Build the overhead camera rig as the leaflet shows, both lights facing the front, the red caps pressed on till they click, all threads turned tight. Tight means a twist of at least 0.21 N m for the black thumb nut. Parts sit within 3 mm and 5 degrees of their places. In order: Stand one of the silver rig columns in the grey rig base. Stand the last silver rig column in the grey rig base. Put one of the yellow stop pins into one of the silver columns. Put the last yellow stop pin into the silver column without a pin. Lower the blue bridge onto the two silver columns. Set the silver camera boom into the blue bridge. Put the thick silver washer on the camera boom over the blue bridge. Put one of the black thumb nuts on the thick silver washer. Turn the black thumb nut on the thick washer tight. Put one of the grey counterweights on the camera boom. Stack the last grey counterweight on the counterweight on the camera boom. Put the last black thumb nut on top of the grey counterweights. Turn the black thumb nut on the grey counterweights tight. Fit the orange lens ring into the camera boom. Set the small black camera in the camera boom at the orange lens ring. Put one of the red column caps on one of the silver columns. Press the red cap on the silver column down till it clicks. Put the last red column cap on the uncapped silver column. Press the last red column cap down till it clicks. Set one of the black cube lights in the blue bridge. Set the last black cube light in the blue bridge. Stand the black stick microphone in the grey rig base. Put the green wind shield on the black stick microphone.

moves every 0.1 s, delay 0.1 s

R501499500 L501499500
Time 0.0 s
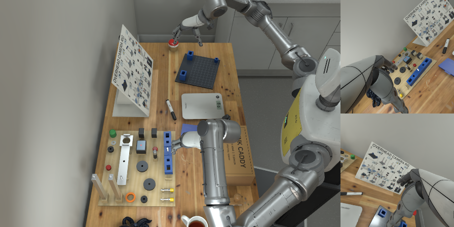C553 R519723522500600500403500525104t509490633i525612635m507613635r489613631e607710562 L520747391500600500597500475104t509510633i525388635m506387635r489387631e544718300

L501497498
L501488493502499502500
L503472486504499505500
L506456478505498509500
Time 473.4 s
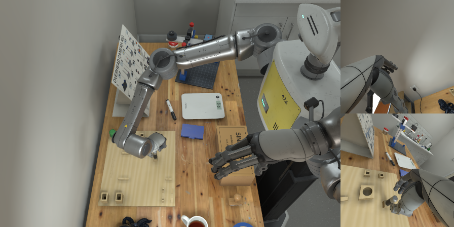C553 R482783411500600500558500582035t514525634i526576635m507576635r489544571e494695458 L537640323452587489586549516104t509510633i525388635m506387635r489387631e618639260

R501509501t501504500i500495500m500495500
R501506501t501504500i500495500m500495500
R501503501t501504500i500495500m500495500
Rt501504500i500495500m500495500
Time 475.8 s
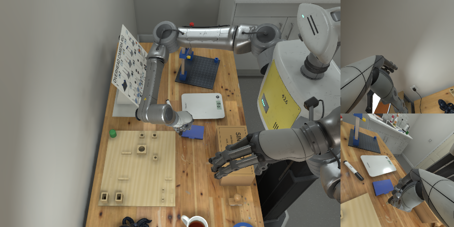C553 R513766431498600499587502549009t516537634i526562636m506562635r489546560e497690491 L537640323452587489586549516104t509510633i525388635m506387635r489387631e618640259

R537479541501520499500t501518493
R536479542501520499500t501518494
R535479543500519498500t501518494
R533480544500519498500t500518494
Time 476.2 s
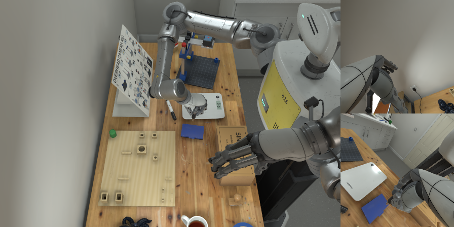C553 R528757448498600500597502523009t516537634i526562636m506562635r489547560e507684515 L537640323452587489586549516104t509510633i525388635m506387635r489387631e618640259

R532481545500519499500t500518494
R532482546500519499500t500518494
R531482546500519499500t500518494
R530482546500519499500t500518494
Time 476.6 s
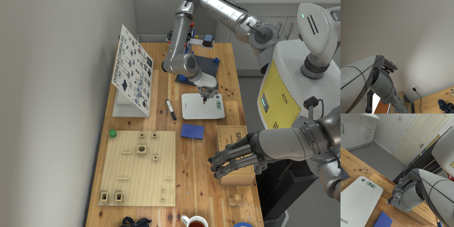C553 R541749467499600500600501496009t516537634i526562636m506562635r489547560e527674539 L537640324452587489586549516104t509510633i525388635m506387635r489387631e618640259

R529484548500519499500t500518494
R528485548500519499500t500518494
R527486548501519499500t500518494
R525488549501518499500t500518494
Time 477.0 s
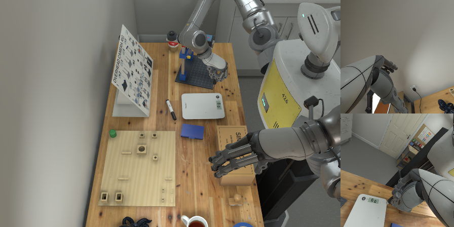C553 R553742488499600500595501468009t516537634i526562636m506562635r489547560e560654555 L537640324452587489586549516104t509510633i525388635m506387635r489387631e618640259

R524490550501518499500t500518494e569455492
R523493552501519500500t500518494e563461486
R522495553500519500500t500518494e554469484
R521499553500518500500t500518494e541477484
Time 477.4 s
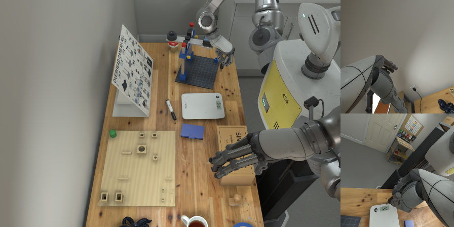C553 R563738510500600500582500443009t516537634i526562636m506562635r489547560e591635552 L537640323452587489586549516104t509510633i525388635m506387635r489387631e618640259

R519502553501518500500t500518494e529484487
R516506554502518500500t500518493e518490491
R514510554501518500500t499518493e509498497
R511516553501519500500t499518493e500506503
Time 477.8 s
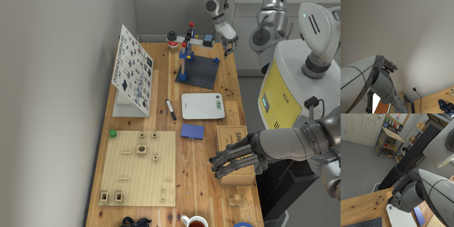C553 R570740532500600500564500423009t516537634i526562636m506562635r489547560e605627547 L537640323452587489586549516104t509510633i525388635m506387635r489387631e617640259

R508522551501519500500t499518494e492511508
R504528549501518499500t499518494e484517512
R500532546501518500500t499518494e476522514
R495537541502518500500t499518494m500492496e465522514
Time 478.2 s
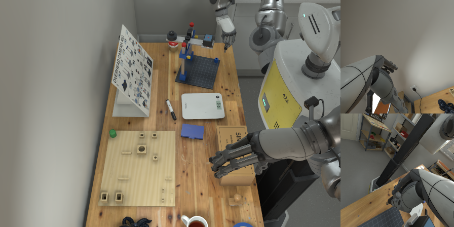C553 R572750554501600499540499408009t516537634i526562636m506562635r489547560e602632550 L537640324452587489586549516104t509510633i525388635m506387635r489387631e617640259

R493540537502518500500t499518494e456525514
R491544532502518500500t499518494e454532513
R490544526502517500500t499518494i498489496e459537511
R493537516502512500500t499519494
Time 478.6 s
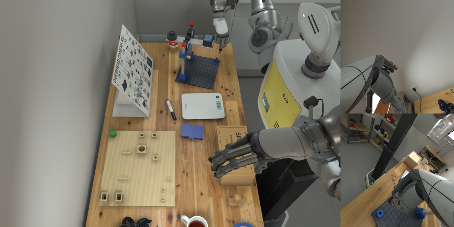C553 R569768570502600499514499401009t516537634i526562636m506562635r489547560e585643556 L537640324452587489586549516104t509510633i525388635m506387635r489387631e618640259

R497526507501507501500t499519494
R499513500t499519494
R500504497t499519494
Rt499518494
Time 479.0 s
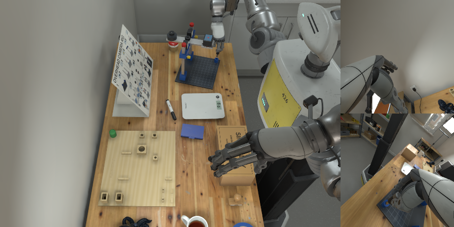C553 R567777574501600500504500400009t516537634i526562636m506562635r489547560e576654558 L537640324452587489586549516104t509510633i525388635m506387635r489387631e618640259

Rt499518493
Rt499518493
Rt499518494
Rt499518494
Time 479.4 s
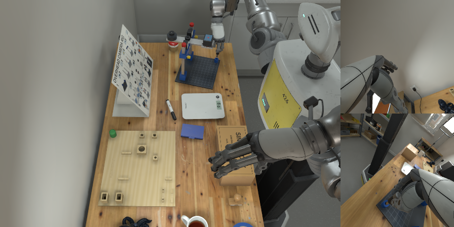C553 R567777574501600500505500400009t516537634i527562636m506561635r489547560e576654558 L537640324452587489586549516104t509510633i525388635m506387635r489387631e618640259

R501499498t499518494
Rt499519494
Rt499519494m500493497
Rt499518494
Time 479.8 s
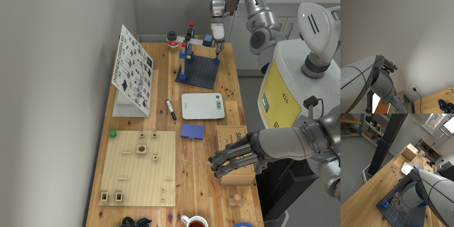C553 R567777573501600500505500400009t516537634i527562636m506561635r489547560e576654558 L537640324452587489586549516104t509510633i525388635m506387635r489387631e618640259

Rt499518494
R501500499t499518493i497489495
R501502498t499518493
R501504498t499518493
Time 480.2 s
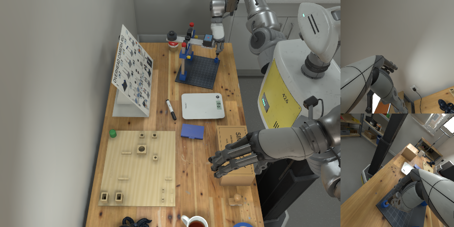C553 R567777573501600500505500400009t516537634i526561635m507562635r489547560e576654558 L537640324452587489586549516104t509510633i525388635m506387635r489387631e618640259

R502504498t498518494i497489496
R502504498t498518494
R501504498t498518494
R501504499t498518494
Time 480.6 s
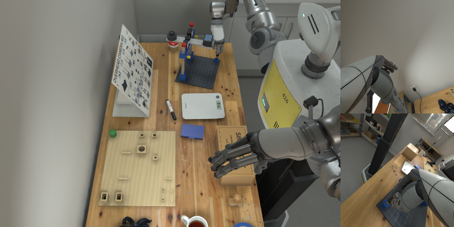C553 R567780573501600500505500400009t516536634i526562635m507562635r489547560e575655558 L537640324452587489586549516104t509510633i525388635m506387635r489387631e618640259

R501504500t498519494
R501504499t498519494
R502504499t498519494
R502504499t498518494
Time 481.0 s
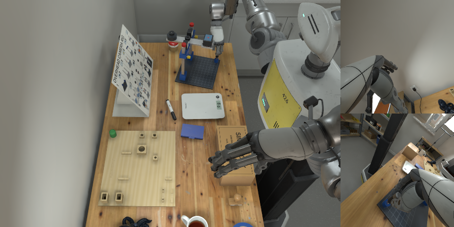C553 R567782573501600500505500400009t516537634i526562635m507562635r489547560e574657559 L537640324452587489586549516104t509510633i525388635m506387635r489387631e618640259

R501504499t498518494
R501504499t498518494
R501504499t498518494
R502504499t498518494
